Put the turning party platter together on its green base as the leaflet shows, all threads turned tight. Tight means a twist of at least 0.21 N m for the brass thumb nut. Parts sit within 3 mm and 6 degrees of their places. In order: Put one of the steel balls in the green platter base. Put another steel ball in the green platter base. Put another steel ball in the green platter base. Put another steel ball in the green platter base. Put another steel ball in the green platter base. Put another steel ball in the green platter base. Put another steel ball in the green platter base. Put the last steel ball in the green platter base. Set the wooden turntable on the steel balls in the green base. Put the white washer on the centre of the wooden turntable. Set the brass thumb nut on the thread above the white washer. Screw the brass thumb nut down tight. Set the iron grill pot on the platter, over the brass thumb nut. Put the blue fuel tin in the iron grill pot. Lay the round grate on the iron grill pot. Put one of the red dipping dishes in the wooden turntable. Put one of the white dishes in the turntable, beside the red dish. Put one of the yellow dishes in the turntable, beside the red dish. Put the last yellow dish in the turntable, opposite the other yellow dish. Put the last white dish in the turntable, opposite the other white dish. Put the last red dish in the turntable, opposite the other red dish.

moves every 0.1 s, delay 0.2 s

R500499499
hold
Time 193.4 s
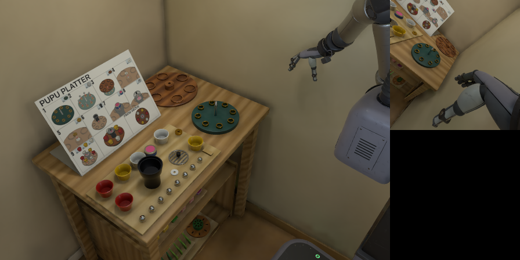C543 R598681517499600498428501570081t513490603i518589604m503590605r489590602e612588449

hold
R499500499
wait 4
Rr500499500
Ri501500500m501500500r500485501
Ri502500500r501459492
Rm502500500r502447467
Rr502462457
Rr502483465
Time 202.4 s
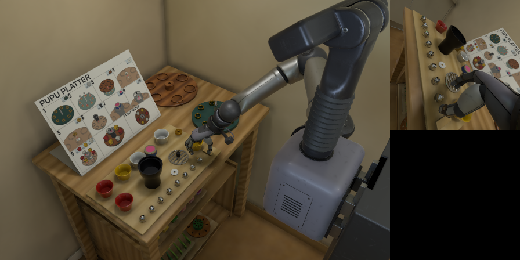C543 R504730466500600500400500503041t513512605i520564605m505567605r492534556e589646479

R500504499
R500504499t501511498i500494499m500494498r500500498
R500504499t500503500i500498500m500498500r500500499
R500504499t501510498i500495499m500495499r500500498
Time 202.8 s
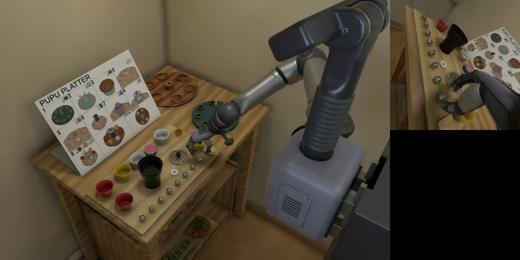C543 R505732466501600500400501503032t513516605i520561605m505561605r492534556e589647480

R500503499t499496501i500502501m500502501r500500501
R499502499
R499501499
R499501499
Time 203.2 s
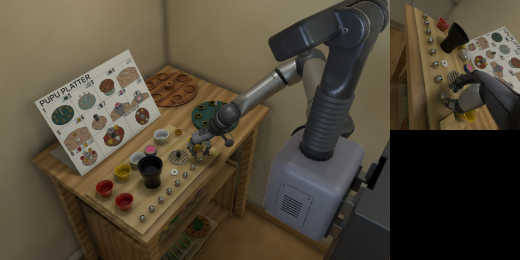C543 R505733466501600500400501503026t513520604i520559606m505559605r492534555e588647480

hold
R500500499
hold
hold
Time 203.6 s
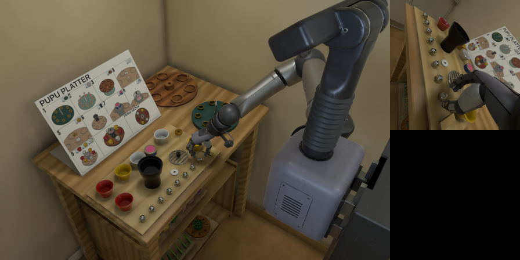C543 R504733466500600500400501503030t512518605i520560606m505560605r492534556e588648480

Re506508500
Re510514500
hold
hold
hold
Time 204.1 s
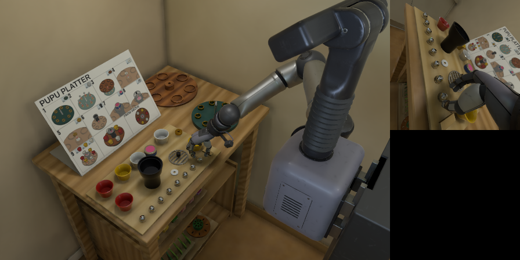C543 R505733466501600500400501503030t512518605i520560606m505560605r492534556e590651480

hold
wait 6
R500508499t500507500i500493500m500495500
R500516499
R500519499t500507500i500492500m500495500
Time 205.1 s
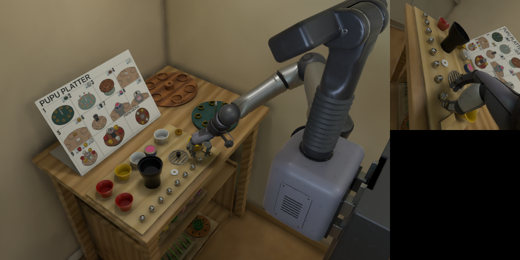C543 R505734466500600500400500503028t512519605i520559606m505560605r492534556e590651480

R500516499t500505500i500492499m500495500
R499510499t500505500i500493500m500495500
Rt500501500i500498500m500495500
Ri500499499m500495500
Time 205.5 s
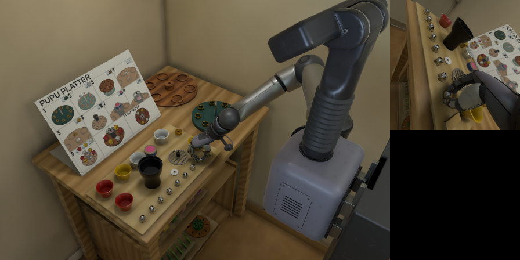C543 R504739466500600500400500503015t512525605i520551606m505554605r492534556e588654480

Rt501507498i499494498m500498499
Rt501514496i499491497m500496498r500500498
Rt502520493i498488496m499494496
Rt502521493m499492496r500500497
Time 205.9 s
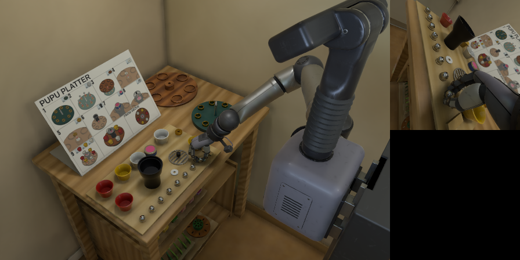C543 R504739466500600500400500503013t512525605i521550606m505551605r492534555e588654480

hold
R500500500r500500498
Ri497489496r500500498
R500498500
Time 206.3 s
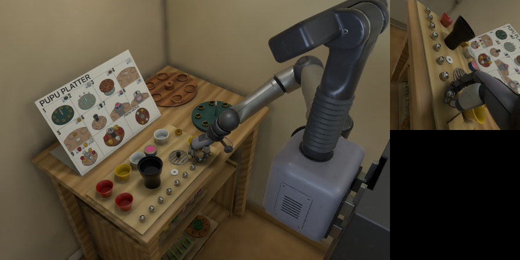C543 R504739466500600500400500503011t511527605i521549606m505551605r492534553e588654480

R500489500t504519493r500500498
R501477502
R503461507500505501500i497488496r500500498
R505451514500510501500e528485496
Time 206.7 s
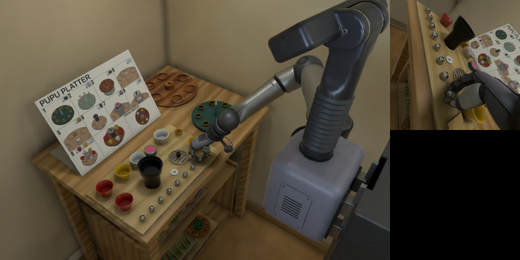C543 R505738467501600500400501503011t511527605i521550606m504551605r492534550e589653480

R511453530500516500500t504518494r500501498e535490494
R517462545500520500500
R522475558500523500500
R524483565500524500500
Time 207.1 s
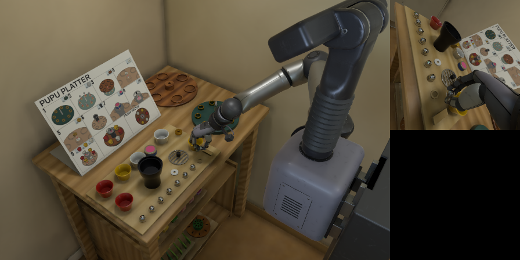C543 R507724474500600500401500517011t512527605i521550606m504551605r492535548e598649478

R525488568500525500500i497487495r499501499
R525489568500525500500
R525490568500526499500
R525490567500526499500
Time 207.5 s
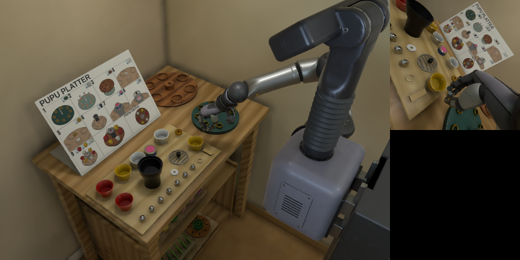C543 R514719492500600499408500539011t512527605i521550606m504551605r491536547e606649476

R525490568501526500500
R526490569501526500500
R526490569501526500500
R525492568501525500500
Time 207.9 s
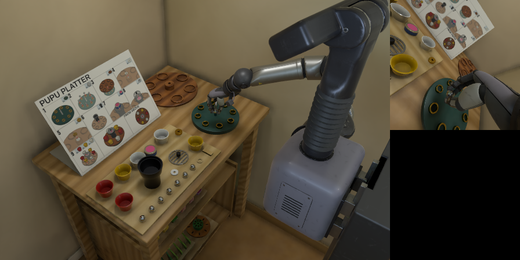C543 R523716516500600499424500565011t512527605i521550606m504551605r491536547e607648475

R523505564501524500500
R520520556501522500500e475504508
R515538541500517500500e472510508
R510549526501512500500
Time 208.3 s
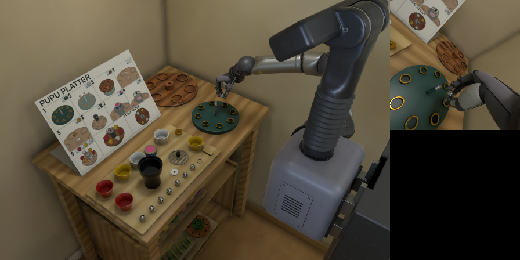C543 R530717536500600499444500583011t512527605i521550606m504551605r491536547e602648477

R505548513
R502540505
R501525501
hold
